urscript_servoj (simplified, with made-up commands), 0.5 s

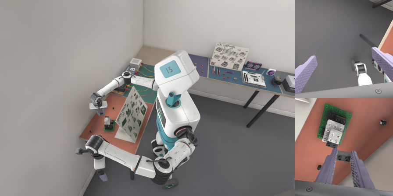R joints 93 31 -95 70 -95 94 -52, 572 -263 963, 0 -18 -98, 100 0 0, 30. L joints 124 35 -111 71 -64 98 -147, 532 256 1148, 0 0 -100, 0 -100 0, 128. Torso joints 392. Base. Camera 400 601 2029, -17 -67 -73, -98 21 4
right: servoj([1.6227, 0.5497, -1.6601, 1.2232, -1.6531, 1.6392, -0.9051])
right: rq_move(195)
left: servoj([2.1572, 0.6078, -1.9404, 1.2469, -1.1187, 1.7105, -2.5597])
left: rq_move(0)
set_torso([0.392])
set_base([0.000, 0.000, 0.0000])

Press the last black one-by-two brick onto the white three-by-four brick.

right: servoj([1.5761, 0.4852, -1.6553, 1.2740, -1.6423, 1.6355, -0.5831])
right: rq_move(214)
left: servoj([2.1580, 0.6081, -1.9401, 1.2484, -1.1186, 1.7103, -2.5584])
set_base([0.000, 0.000, -0.0002])
